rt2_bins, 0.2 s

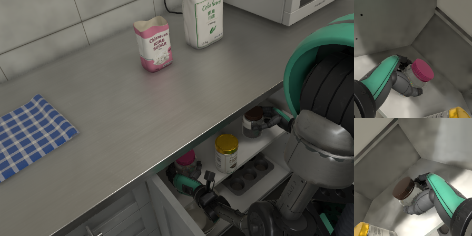R 462 -122 85, 62 74 -26, 76 -65 -1, 72, tips 16 5 125, 20 92 126, 4 92 125, -13 91 122, -27 87 110. L 477 204 84, 71 -65 -26, -68 -74 0, 71, tips 15 -4 125, 20 -91 126, 4 -91 125, -13 -91 121, -27 -88 109. Camera -90 577 944, 61 -39 -68, -61 -78 -10

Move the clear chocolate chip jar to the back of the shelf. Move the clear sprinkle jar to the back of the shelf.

0 134 125 130 127 128 127 105 128 128 128 128 128 128 128 128 128 128 128 128 128 128 128 135 129 130 128 127 127 105 128 128 128 128 128 128 128 128 128 128 128 128 128 128 128
